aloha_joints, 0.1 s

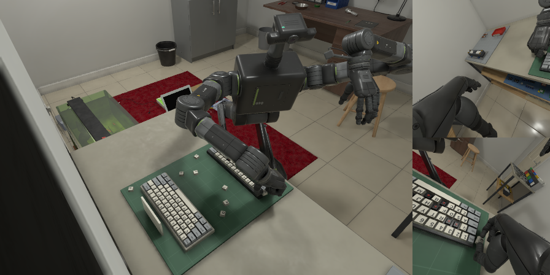R joints 119 32 -103 66 134 -82 -78, 603 -147 40, 3 -9 -100, -32 94 -10, 4, tips 18 32 107, 18 59 109, 6 44 70, -10 41 62, -21 39 56. L joints 145 47 -82 117 95 -98 70, 458 172 243, 0 0 -100, -100 0 0, 96, tips 15 12 123, 21 -106 124, 4 -106 125, -13 -107 122, -28 -104 102. Torso joints 119. Base. Camera 1112 -401 754, -75 9 -65, 13 99 -2
[2.533, 0.821, -1.426, 2.035, 1.659, -1.718, 1.217, 1.00, 0.015, 0.012, 0.123, 0.021, -0.106, 0.124, 0.004, -0.106, 0.125, -0.013, -0.107, 0.122, -0.028, -0.104, 0.102, 2.085, 0.563, -1.791, 1.160, 2.331, -1.430, -1.370, 0.04, 0.018, 0.032, 0.107, 0.018, 0.059, 0.109, 0.006, 0.044, 0.070, -0.010, 0.041, 0.062, -0.021, 0.039, 0.056, 0.119, 0.000, 0.000, 0.000]

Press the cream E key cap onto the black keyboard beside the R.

[2.534, 0.821, -1.426, 2.034, 1.659, -1.718, 1.216, 1.00, 0.015, 0.012, 0.123, 0.021, -0.106, 0.124, 0.004, -0.106, 0.125, -0.013, -0.107, 0.122, -0.028, -0.104, 0.102, 2.207, 0.746, -1.871, 1.476, 2.264, -1.155, -0.896, 0.00, 0.018, 0.035, 0.105, 0.019, 0.054, 0.107, 0.006, 0.044, 0.069, -0.010, 0.041, 0.061, -0.021, 0.040, 0.056, 0.118, 0.000, 0.000, 0.000]
